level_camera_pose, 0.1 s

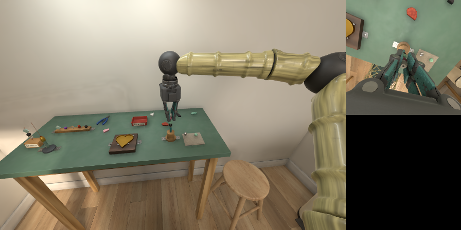R -12 325 521, 0 100 0, 97 0 22, 13. Camera 468, 0 53 85, 100 0 0
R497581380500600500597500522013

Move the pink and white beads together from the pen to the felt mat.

R497575380500600500597500522010
